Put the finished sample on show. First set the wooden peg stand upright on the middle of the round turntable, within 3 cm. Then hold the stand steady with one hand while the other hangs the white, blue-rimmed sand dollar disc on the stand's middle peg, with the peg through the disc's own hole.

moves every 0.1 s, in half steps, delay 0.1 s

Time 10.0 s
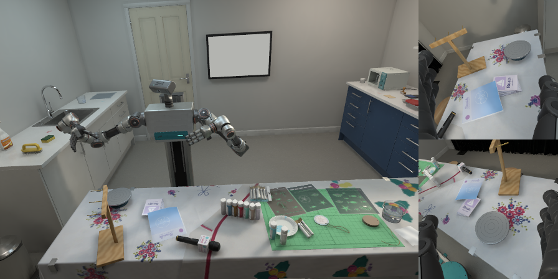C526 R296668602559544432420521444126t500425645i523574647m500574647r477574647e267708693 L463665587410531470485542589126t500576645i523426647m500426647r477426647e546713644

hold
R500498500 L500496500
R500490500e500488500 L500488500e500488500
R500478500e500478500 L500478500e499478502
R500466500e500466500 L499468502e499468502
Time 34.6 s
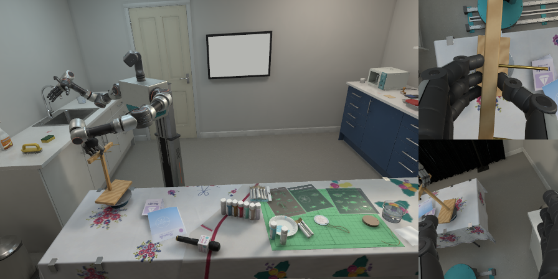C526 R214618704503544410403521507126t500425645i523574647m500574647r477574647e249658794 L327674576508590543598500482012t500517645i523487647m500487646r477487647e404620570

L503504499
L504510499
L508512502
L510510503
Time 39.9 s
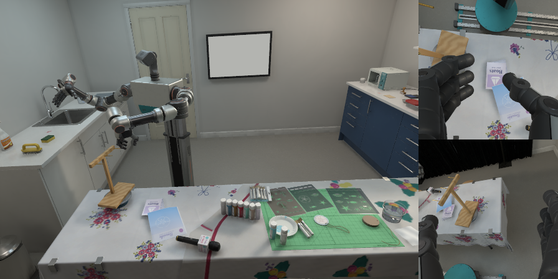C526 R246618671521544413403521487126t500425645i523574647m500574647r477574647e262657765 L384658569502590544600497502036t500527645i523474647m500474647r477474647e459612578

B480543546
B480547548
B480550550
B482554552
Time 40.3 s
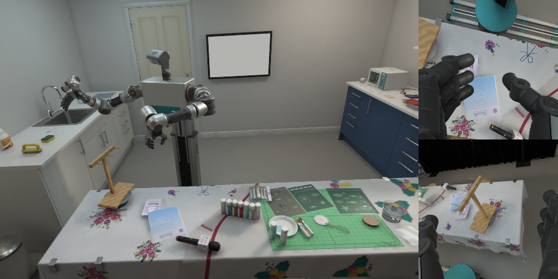C526 R270618652532544416405521475126t500425645i523574647m500574647r477574647e278657744 L420658567496590544599497514036t500527645i523474647m500474647r477474647e498612587

B483558554
B484561556
B487564557
B489567558
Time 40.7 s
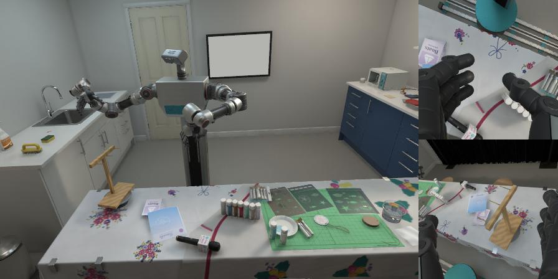C526 R314618625547544423412521459126t500425645i523574647m500574647r477574647e301657719 L476658569488590543595497532036t500527645i523474647m500474647r477474647e545612600

B491570559
B495572561
B498574561
B501575561
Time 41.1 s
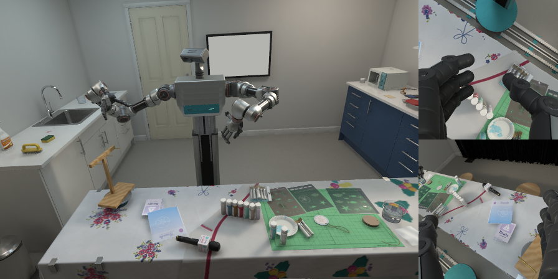C526 R363618601560544433420521443126t500425645i523574647m500574647r477574647e334657692 L533658575480590540587497548036t500527645i523474647m500474647r477474647e595612618

B505575562
B508575562
B512574562
B515573562
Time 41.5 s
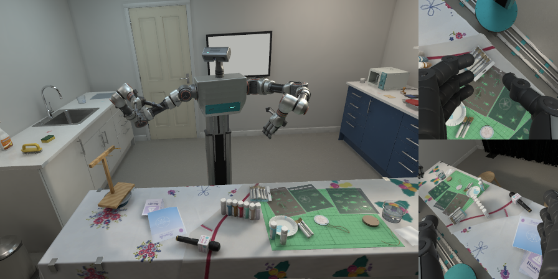C526 R420618580571544445433521429126t500425645i523574647m500574647r477574647e374657664 L592658587473590536577498564036t500527645i523474647m500474647r477474647e644612641

B518571562
B522569561
B524566559
B526563558
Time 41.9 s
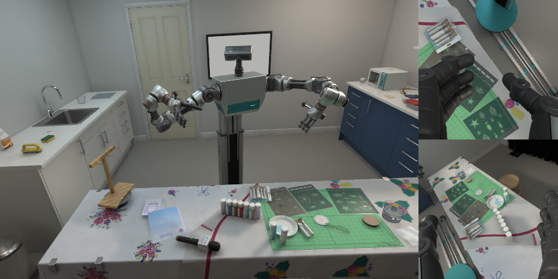C526 R480618564580544460447521418126t500425645i523574647m500574647r477574647e419657638 L647658603467590530563498577036t500527645i523474647m500474647r477474647e689612666

B528560558
B530556557
B531552555
B531548553
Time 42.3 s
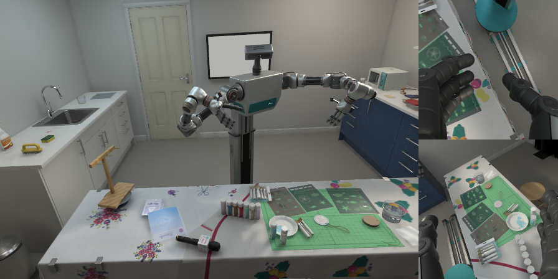C526 R537618554586544474462521410126t500425645i523574647m500574647r477574647e464657616 L695658622462590524549498587036t500527645i523474647m500474647r477474647e725612691

B531545551
B531541549
B531536546
B529533544
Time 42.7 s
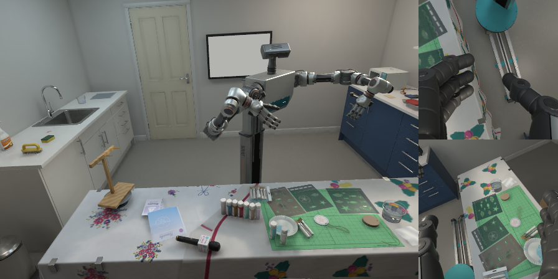C526 R588618550589544488477521405126t500425645i523574647m500574647r477574647e505657599 L733658642459590517534498594036t500527645i523474647m500474647r477474647e751612714

B528530542
B527526540
B525523537
B523520533
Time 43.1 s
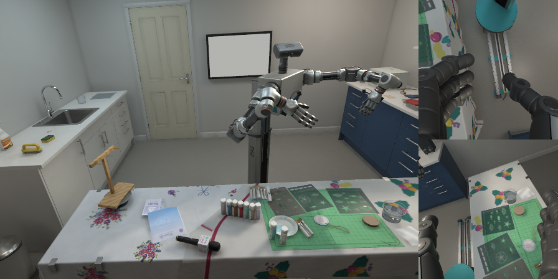C526 R627618549590544500489521403126t500425645i523574647m500574647r477574647e539657587 L759658659457589512522498598036t500527645i523474647m500474647r477474647e768612733

B521517530
B519514528
B516512525
B514511521
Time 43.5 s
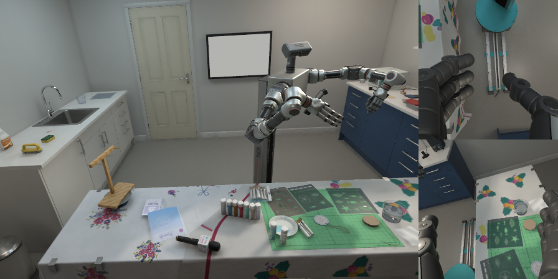C526 R655618550589544508499521402126t500425645i523574647m500574647r477574647e564657580 L776658672456589508513498599036t500527645i523474647m500474647r477474647e778612747

B513508518
B510506515
B507505512
B505504508
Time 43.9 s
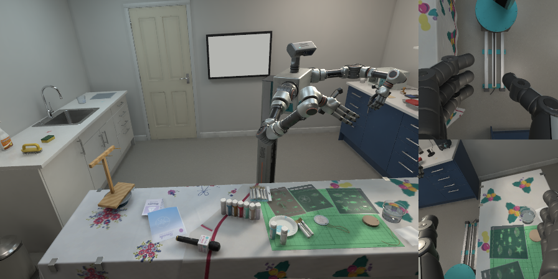C526 R672618552589544513504521402126t500425645i523574647m500574647r477574647e579658576 L785658681456589505507498600036t500527645i523474647m500474647r477474647e783612755

B503502504
hold
hold
hold
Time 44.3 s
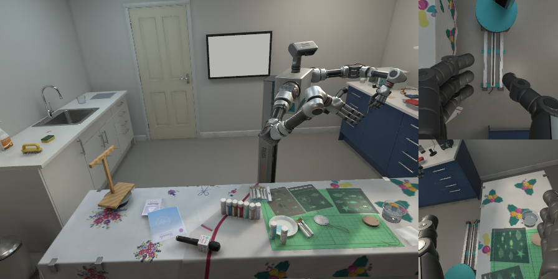C526 R676618553589544515506521402126t500425645i523574647m500574647r477574647e583658575 L788658683456589505505498600036t500527645i523474647m500474647r477474647e784612758

Ri500504499r500504499
Ri500512494r500512494
Ri500518490r500518490
Ri500517490r500517490
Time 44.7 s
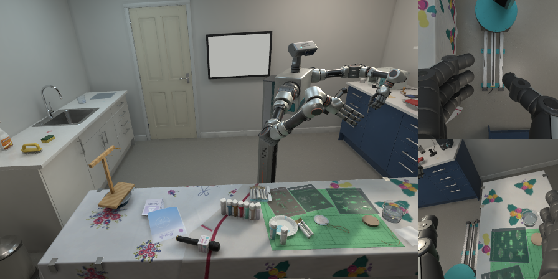C526 R675618552589544515506521402126t500425645i523576646m500574647r477576646e583658576 L787658683456590505505497600036t500527645i523474647m500474647r477474647e784612758

Ri500514491r500514491
Ri500511492r500511492
Ri500509493r500509493
hold
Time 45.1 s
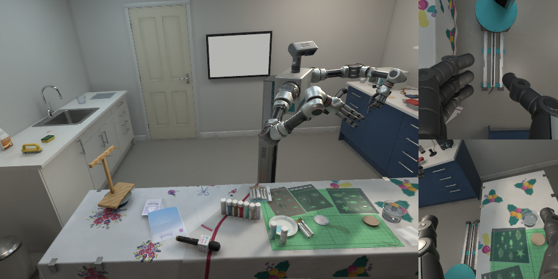C526 R675618552589544515506521402126t500424645i523597634m500574647r477597634e583658576 L787658683456590505505497600036t500527645i523474647m500474647r477474647e784612758

Rt500502500m500499500
R498518493503502505500t500507500m500493500
R492540485506504513500t500512500m500488500
R488560477510508520500t500511500m500489500
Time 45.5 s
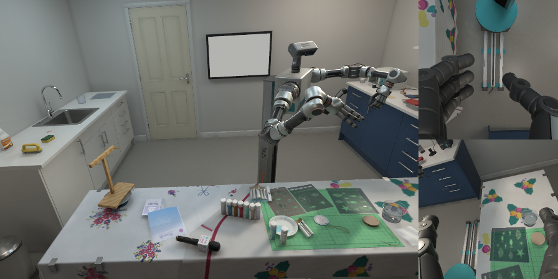C526 R676618552589544515506521402126t500426645i523602629m500573647r477602629e582658576 L787658683456590505505497600036t500527645i523474647m500474647r477474647e784612758

R488574473514510523500t500510499m500490499
R486586470514512528500t500507499m500489499
R486590466514514530500t500506500m500489500
R486590466512514529500t500506500m500488500
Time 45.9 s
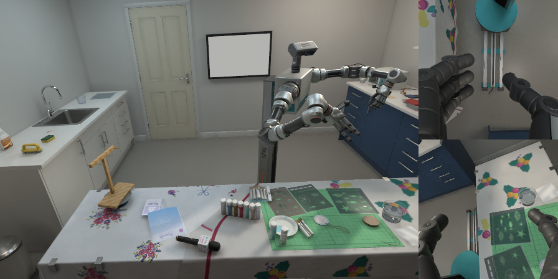C526 R673635546580558514494531405099t500439645i523602629m500556647r477602629e580659578 L787658683456590505505497600036t500527645i523474647m500474647r477474647e784612758

R486592466512516529500t500507500m500487500
R486592466512518529500t500508500m500488500
R485592468511518531500t500509500m500488500
R486592466509518530500t500509500m500488500
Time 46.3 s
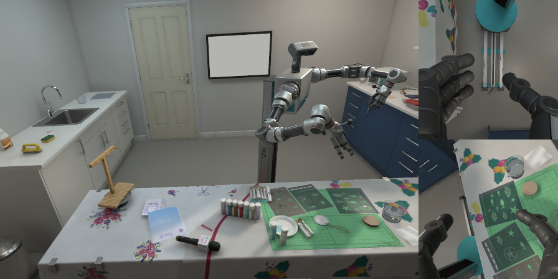C526 R670653540569571512478536409081t500445645i523602629m500544646r477602629e577658579 L787658683456590505505497600036t500527645i523474647m500474647r477474647e784612758

R486592466508518528500t500509500m500488500
R486592466508520528500t500509500m500488500
R486594466507520530500t500509500m500489500
R485592468505520529500t500510500m500495500
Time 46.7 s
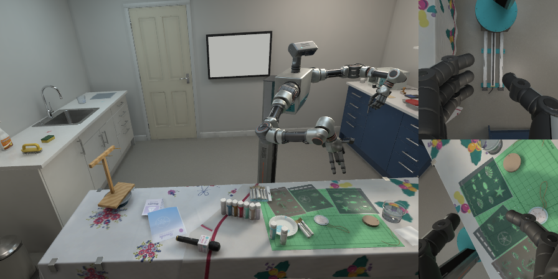C526 R666677531552585509455536418055t500455645i523602629m500528647r477602629e577655578 L787658683456590505505497600036t500527645i523474647m500474647r477474647e784612758

R485592468503522528500t500511500m500496500
R486592466503522528500t500512500
R488592467502522526500t500512500
R488592467500524525500t500502499m500497499
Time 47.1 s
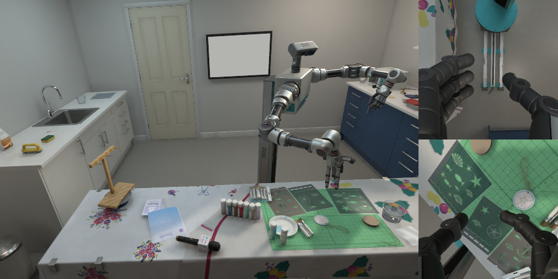C526 R662698524533594506436527428038t500466645i523602629m500522647r477602629e580650574 L787658683456590505505497600036t500527645i523474647m500474647r477474647e784612758

R488594467500524527500t500508498i500497502m500486496r500497502e546528488
R488594467500522527500t500504500i500500499m500501500r500500499e556540491
R488594467498522527500t500506499i500499500m500496499r500499500e559544494
R490594472496520524500t500503501i500502498m500507502r500502498
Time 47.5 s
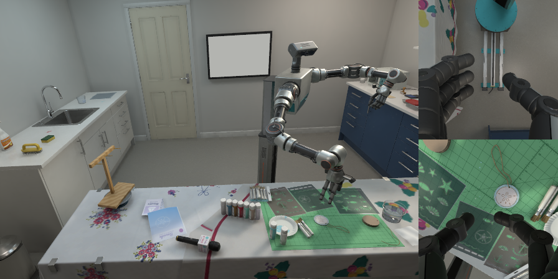C526 R658718516515599503421514441022t500474644i523600631m500514645r477600631e589655571 L787658683456590505505497600036t500527645i523474647m500474647r477474647e784612758

R492598479498516520500i500501500r500501500
R496596486498510512500
R499592496498504506500i500501500r500501500
R500580500
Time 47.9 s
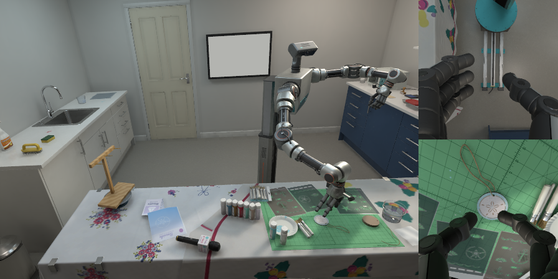C526 R656737511501600501413502450025t500477645i523603629m500520646r477603629e602664571 L787658683456590505505497600036t500527645i523474647m500474647r477474647e784612758

R499564502
R499538502
R502514501
hold
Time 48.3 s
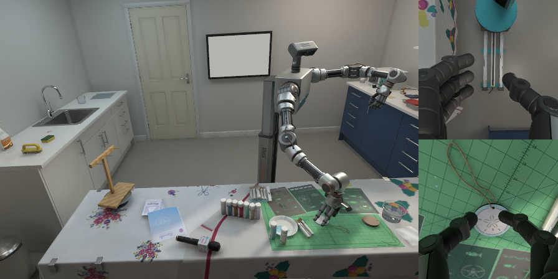C526 R656753511500600501413500451026t500477645i523602630m500521647r477602630e608669573 L787658683456590505505497600036t500527645i523474647m500474647r477474647e784612758

hold
hold
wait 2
R501500498
hold
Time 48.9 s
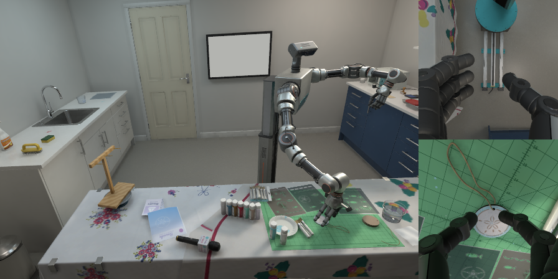C526 R656753511500600500413500451026t500477645i523602630m500521647r477602630e608669573 L787658683456590505505497600036t500527645i523474647m500474647r477474647e784612758

hold
hold
R500518500500502500500
R500536500500504500500
R500546500
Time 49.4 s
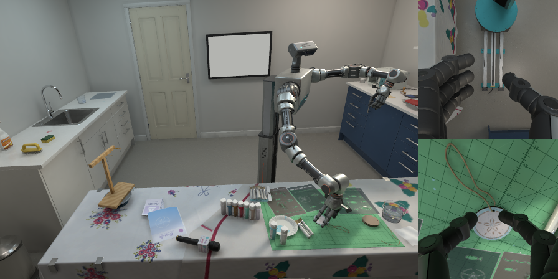C526 R656756510500600500412500452026t500477645i523602630m500521647r477602630e609670573 L787658683456590505505497600036t500527645i523474647m500474647r477474647e784612758

R501546498498502499500
R501538498498502499500
R500528500499502502500
R500520500500502500500
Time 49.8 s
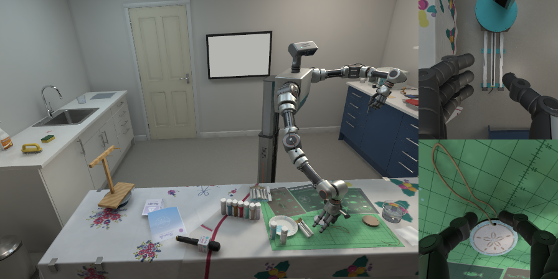C526 R656765510500600500412500453026t500477645i523602630m500521647r477602630e614673574 L787658683456590505505497600036t500527645i523474647m500474647r477474647e784612758

R500516500
R500510500
hold
hold
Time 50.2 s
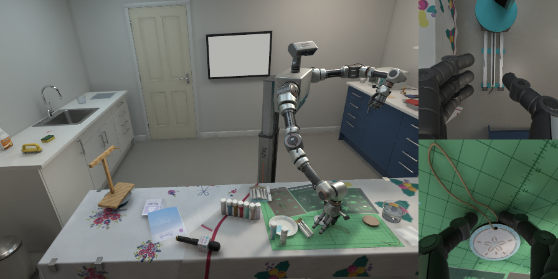C526 R656766510501600500411501454026t500477645i523602630m500521646r477602630e617674574 L787658683456590505505498600036t500527645i523474647m500474647r477474647e784612758

R498508499t500503500m500497500
R498506499t500505500m500495500
hold
Rt500506500m500495500
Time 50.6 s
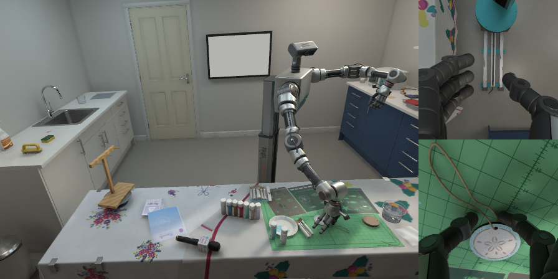C526 R657766510501600500411501454022t500479645i523602630m500518646r477602630e617674574 L787658683456590505505498600036t500527645i523474647m500474647r477474647e784612758

Rt500506500m500495500
Ri500501499m500495500r500501499
Rt500506499m500495500
Rt500506499m500495500
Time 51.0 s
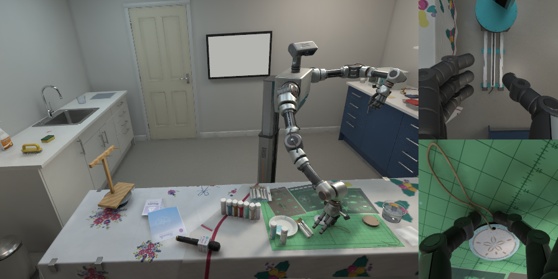C526 R657766510501600500411501454014t500482646i523602630m500514647r477602630e617674574 L787658683456590505505498600036t500527645i523474647m500474647r477474647e784612758

Rt500506499m500495500
Rt500506500m500495500
Rm500495500
Rt500505500m500495500
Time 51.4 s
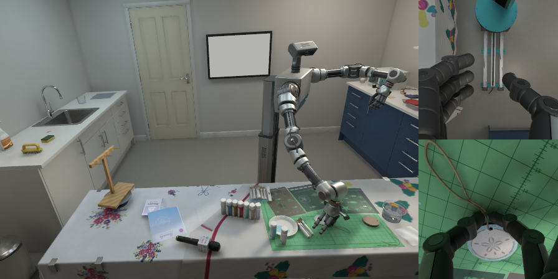C526 R656766510501600500411501454003t500487645i523601630m500508647r477601630e617674574 L787658683456590505505498600036t500527645i523474647m500474647r477474647e784612758

R498506499t500505500m500495500
Rt500506500m500494500
Rt500506499
Rt500507499
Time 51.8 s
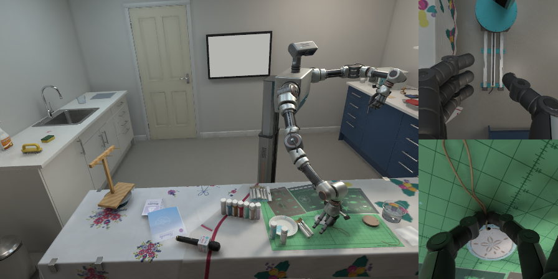C526 R657766510501600500411501454000t500489646i523601630m500504648r477601630e617674574 L787658683456590505505498600036t500527645i523474647m500474647r477474647e784612758

Rt500508499
Rt500505498m500493497
R498502499t500513493i500499501m500480489r500499501 L499500491t500503500i500497500m500497500r500497500
R496478499t500521489i500496503m500470481r500496503 L494502473496500499500t500509500i500491500m500491500r500492500
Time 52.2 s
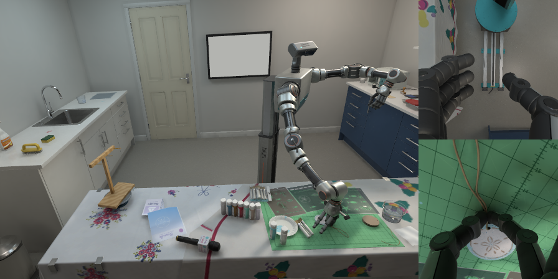C526 R657766510501600500411501454000t500491646i523601630m500504648r477601630e617674574 L787658683456590505505498600036t500527645i523474647m500474647r477474647e784612758

R498446499t500523487i500493506m500466477r500493506e461488498 L486504451492502498500t500514500i500486500m500486500r500487500
R500420500i500493505r500493505 L480504437490502497500t500517499i500483499m500483499r500483499
R501408504500502500500i500494505r500494505 L478506426489502496500t500519499i500482499m500482499r500482499
R508404515504506499500i500493505r500493505 L474508418488502498500t500516500i500485500m500485500r500485500
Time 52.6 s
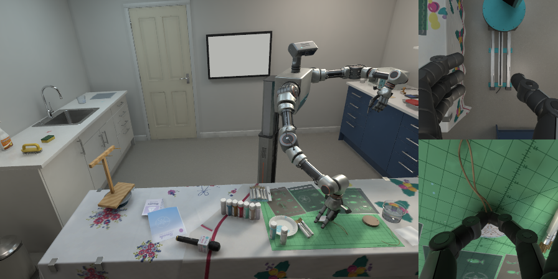C526 R656756510500600500411500454000t500492646i523595635m500503647r477595635e609671574 L785659673457590501506502600059t500539645i523462647m500462647r477462647e783613751

R517408526507510498500i500493504r500493504 L469508412485500500500t500511500r500490500
R525418540509514497500i500495503r500495503 L466508411485498501500
R533426553513518498500i500496502r500496502 L462508414484498505500
R539432563516522497500i500495503r500495503e489496501 L459508418485496508500
